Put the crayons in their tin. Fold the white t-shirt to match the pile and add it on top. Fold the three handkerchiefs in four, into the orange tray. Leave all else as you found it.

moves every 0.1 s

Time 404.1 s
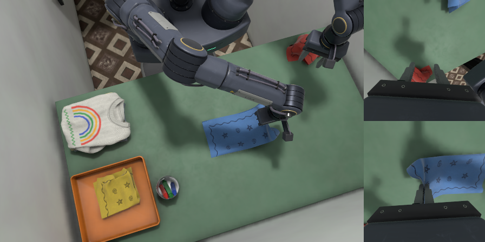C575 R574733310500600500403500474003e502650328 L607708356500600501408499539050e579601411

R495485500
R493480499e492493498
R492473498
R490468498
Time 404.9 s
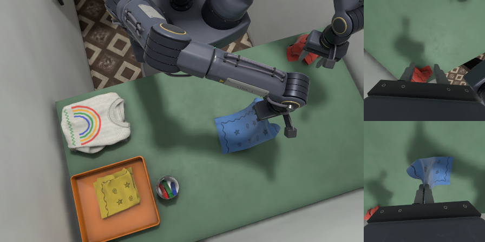C575 R565708308499600499404499471003e492637329 L607708356500600501408499539050e579601411

R479468496500497502500
R478469495500497502500e483488501
R477469495500496502500e483489501
R477470495499495502500e483488503
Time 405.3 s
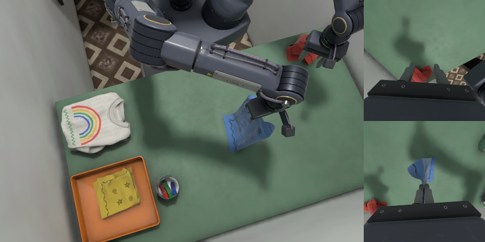C575 R557696306497600499406497467003e484631330 L607708356500600501408499539050e579601411

R475472495499494501500
R474475495500493501500
R472477494500492502500
R470480493499490502500
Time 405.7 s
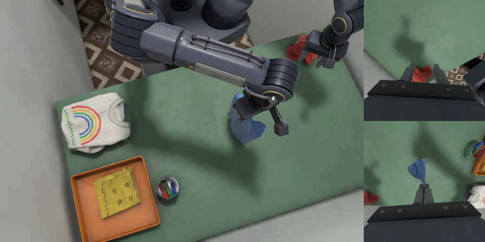C575 R544684303495600498411494455003e475625332 L607708356500600501408499539050e579601411

R467482492499488501500
R466484492499486501500
R466485492499486501500
R466485492499486501500
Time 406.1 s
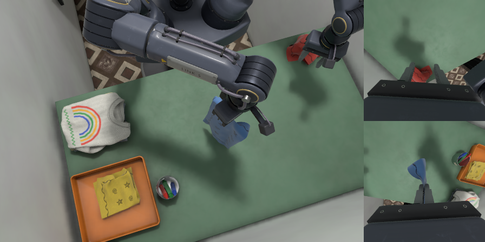C575 R530677298495600495422493437003e463620334 L607708356500600501408499539050e579601411

R466485492500485501500e474495504
R466485493500486501500e475497504
R465486492499486502500
R465487491499486501500
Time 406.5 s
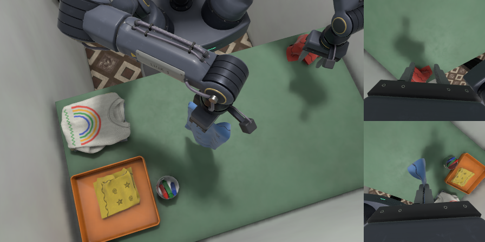C575 R515671294494600493439491422003e451618337 L607708356500600501408499539050e579601411

R466490491499486501500
R466493490499486501500
R465495489499486501500
R465497488499487501500
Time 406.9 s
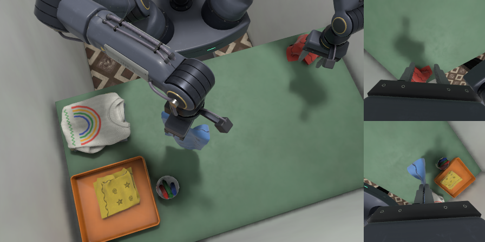C575 R499668289495599490457489410003e441616342 L607708356500600501408499539050e579601411

R465498488498487501500
R464499488498486500500e478501508
R464499487499486500500
R463499487499486501500
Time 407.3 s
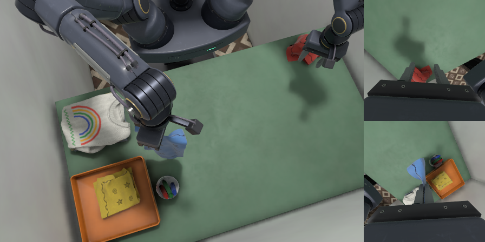C575 R486668284497599488474487404003e432616346 L607708356500600501408499539050e579601411

R465499488499486501500
R464500487498486501500
R465501487498487500500
R466502488499487500500
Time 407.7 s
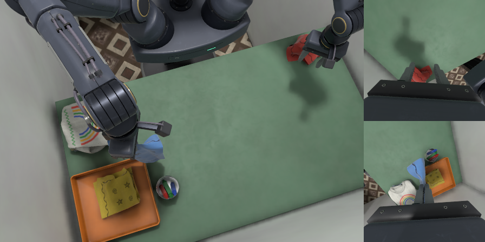C575 R470668277499599485495485401003e425616350 L607708356500600501408499539050e579601411

R465504487499488500500
R466505487499489500500
R467508487499490501500e487509498
R467509486499490501500
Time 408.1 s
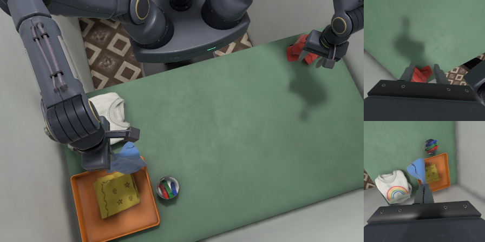C575 R455671271502599484512484402003e419619350 L607708356500600501408499539050e579601411

R468510486499491500500
R470509488499492500500
R474508490499493500500
R479506492499494500500
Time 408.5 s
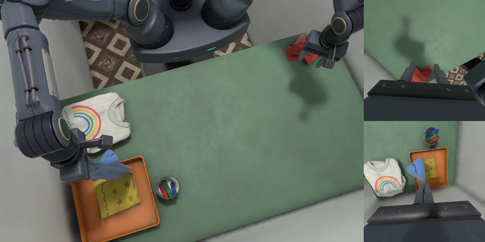C575 R441675264505599484526483405003e415623349 L607708356500600501408499539050e579601411

R485504495500496500500
R492501498500497500500
R496500499
hold
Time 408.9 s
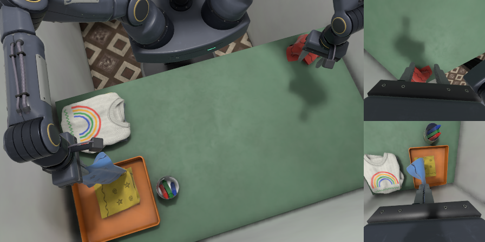C575 R438676263505599484529483406003e414624348 L607708356500600501408499539050e579601411

hold
hold
hold
hold
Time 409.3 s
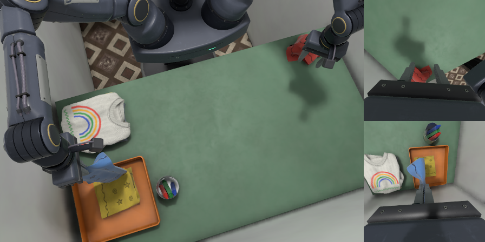C575 R438676263505599484529483406003e414624348 L607708356500600501408499539050e579601411

R501499502
hold
R501499501
hold
hold
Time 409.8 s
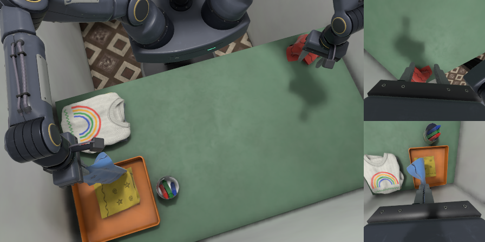C575 R438676263505599484529483406003e414624348 L607708356500600501408499539050e579601411

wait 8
R500502502
R500506502
R501512502
R501517501
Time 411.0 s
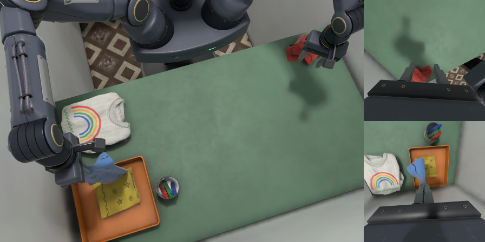C575 R438680263505599484529483406003e413625348 L607708356500600501408499539050e579601411

R502519498499500500500
R503519493e496510492
R505518488498500500500
R505517485498500499500
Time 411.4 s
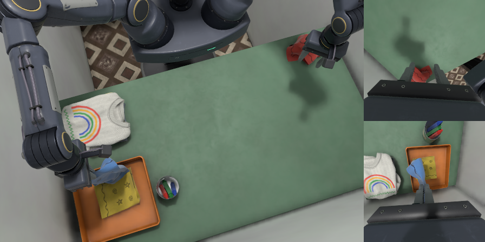C575 R439689260505598483529482406003e412628345 L607708356500600501408499539050e579601411

R506515483498500499500
R506515482497500500500
R505515482497500500500
R506516483498500499500
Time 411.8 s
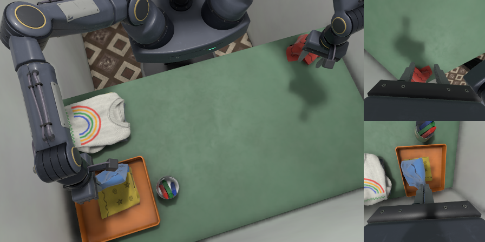C575 R442696252506598480529479407003e413634338 L607708356500600501408499539050e579601411

R506516483498500499500
R505516483497500500500
R505517483497500500500
R506517484
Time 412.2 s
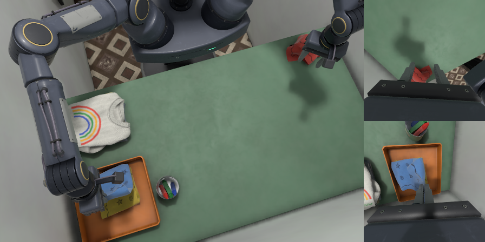C575 R444704244507597477529475407003e416640332 L607708356500600501408499539050e579601411

R505516485498500499500
R504513487
R503509491498500500500
R502505495
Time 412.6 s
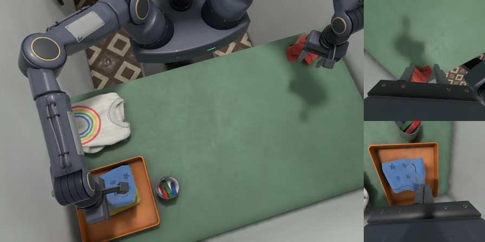C575 R446710238508596475528474408003e418645327 L607708356500600501408499539050e579601411

R501501498
R500500500
hold
hold
hold
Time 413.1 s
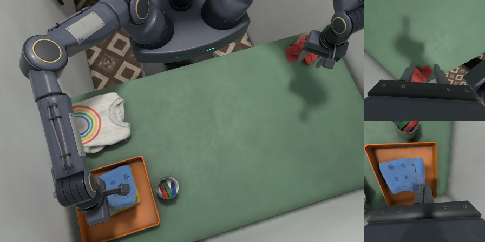C575 R446711237508596474528473408003e418646327 L607708356500600501408499539050e579601411

R501496501
R501493501
R500489501
R500485501e500499501
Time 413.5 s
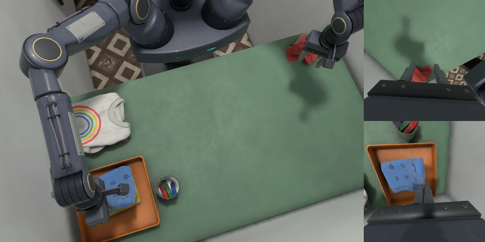C575 R447708237508596474528473408003e419645327 L607708356500600501408499539050e579601411

R500481502
R500479502
R500478502
R499479503
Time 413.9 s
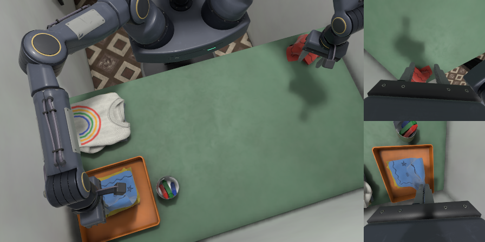C575 R446699237508596474528473408003e419643328 L607708356500600501408499539050e579601411

R499479505501500500500
R499480507502500500500
R499482507
R499485506501500501500
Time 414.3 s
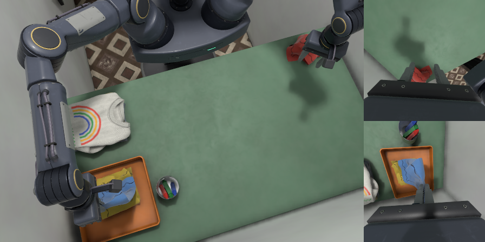C575 R446691240508597476528475407003e420639329 L607708356500600501408499539050e579601411

R498488505501500501500
R499492504
hold
hold
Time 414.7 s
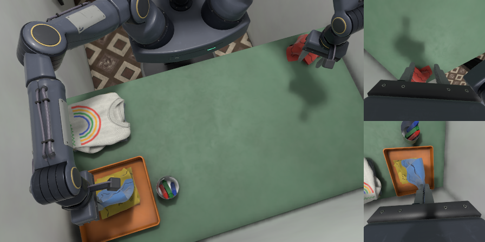C575 R446688241507597477528476407003e421638330 L607708356500600501408499539050e579601411

hold
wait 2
R500499501
hold
hold
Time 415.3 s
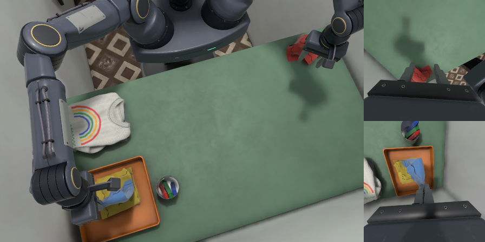C575 R446688240507597477528476407003e421638330 L607708356500600501408499539050e579601411

R500497502
R499495503501499500500
R499492505
R499489506501499500500
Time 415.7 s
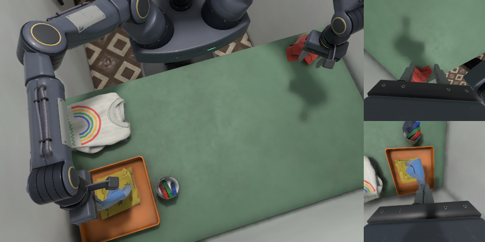C575 R445686242507597478529477407003e421637330 L607708356500600501408499539050e579601411

R498485509501499501500
R498484511501498501500
R497485513502498501500
R496488515
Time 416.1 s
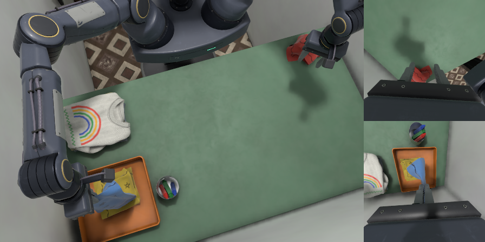C575 R444680246506598480532479407003e421634333 L607708356500600501408499539050e579601411

R495491517502499500500
R494493520502498500500e490494513
R494496521
R494498521501499500500
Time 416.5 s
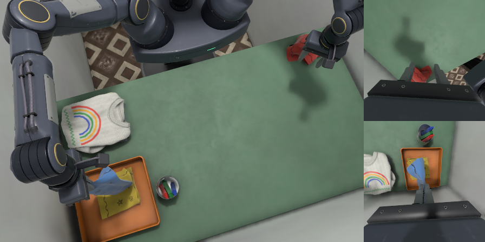C575 R441678254506598482534481408003e417630339 L607708356500600501408499539050e579601411

R494499522501499500500
R494500522501499501500
R495502520501499500500
R495504518501499500500
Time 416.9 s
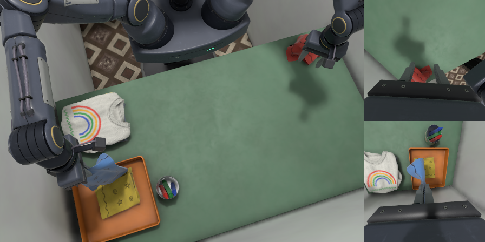C575 R439679263506598484535483408003e413625347 L607708356500600501408499539050e579601411

R495505515
R497505511
R499504508
R499502505
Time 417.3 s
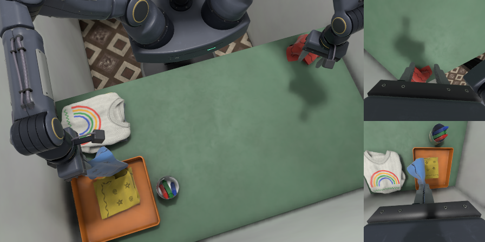C575 R437681267506599484535483408003e412623352 L607708356500600501408499539050e579601411

R500500503
hold
hold
hold
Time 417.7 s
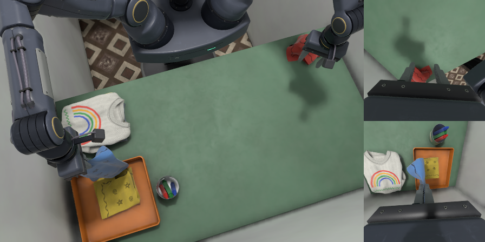C575 R437681267506599484535483408003e411623352 L607708356500600501408499539050e579601411

hold
hold
hold
R501500498
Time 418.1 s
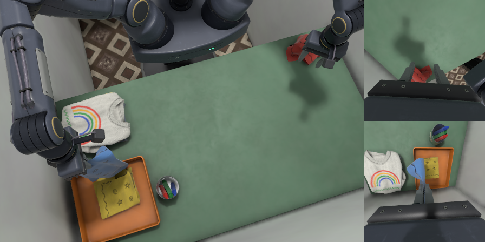C575 R437681267506599484535483408003e411623352 L607708356500600501408499539050e579601411

R502502494
R503504489
R505505485499501500500
R506506481
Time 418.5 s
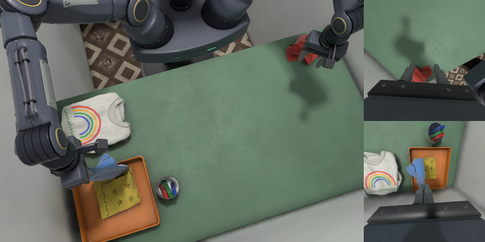C575 R439683261506598484535482408003e412626347 L607708356500600501408499539050e579601411

R506507480498501500500
R506509480498501499500e503515481
R506511482498501499500e503515482
R506513483e505514484
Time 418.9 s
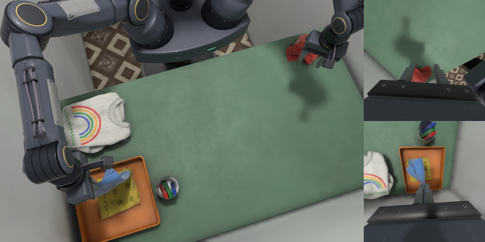C575 R442687253507598482533480408003e414632339 L607708356500600501408500539050e579601411

R506514483498501500500
R505514482498501500500
R505514483498501499500
R505516485498501499500
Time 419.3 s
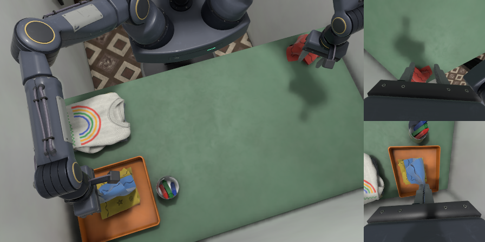C575 R444694245507598480532478408003e417638332 L607708356500600501408499539050e579601411

R505518486497501500500
R505518486497501500500
R504517487497502499500
R504518488
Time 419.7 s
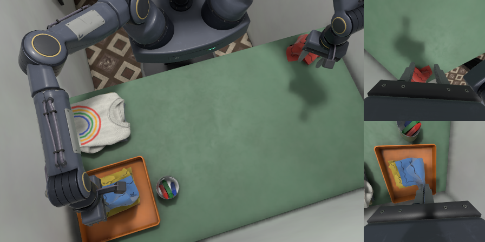C575 R446704238508597476529474408003e419643328 L607708356500600501408499539050e579601411

R503515490498501500500
R503511493498501500500
R502506496
R501502499
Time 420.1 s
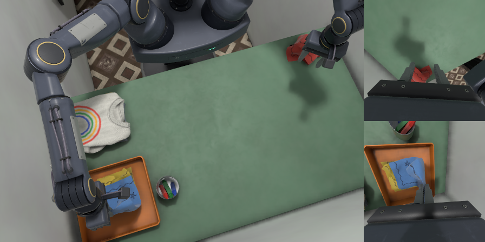C575 R447708235508596474528473408003e420646325 L607708356500600501408499539050e579601411

hold
R500499501
hold
R500499501
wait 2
R500501500
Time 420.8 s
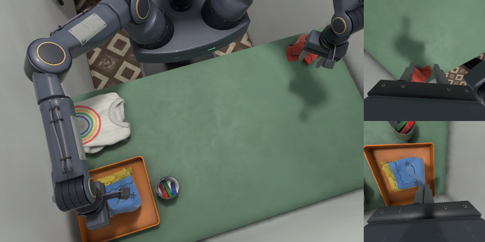C575 R447708235508596474528473408003e420647325 L607708356500600501408499539050e579601411

R501504498
R502507496499499500500
R503510495
R503511494499499499500
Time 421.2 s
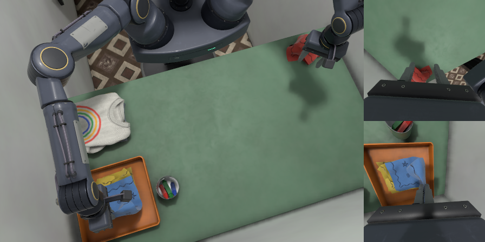C575 R448712233508596474529472408003e421649323 L607708356500600501408499539050e579601411

R504512494
R503512494499499500500
R503512494
R503512496500499500500
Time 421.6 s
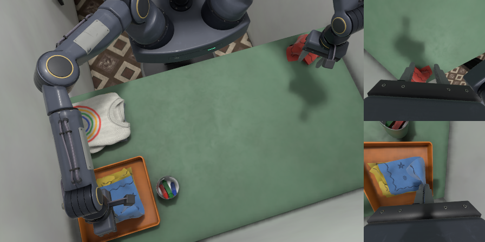C575 R450718229509596473530471409003e423653321 L607708356500600501408499539050e579601411

R502512498500498500500
R500512502501498501500e500510496
R498512504502499501500
R499513506503499501500
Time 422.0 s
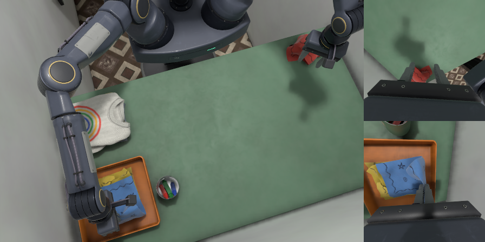C575 R450724230509597476533474409003e423657319 L607708356500600501408499539050e579601411

R499513507503499501500
R498511509504499502500
R497509511506499502500
R497508512507499502500
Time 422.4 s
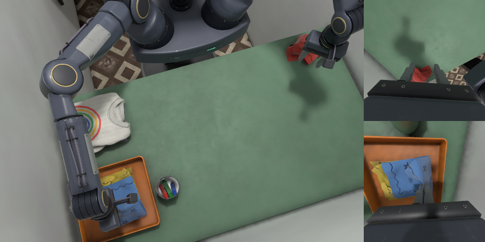C575 R449729233507598483535482408003e424659318 L607708356500600501408499539050e579601411

R497508513507499502500
R497507513506500503500
R496506513506500503500
R496506514507500502500
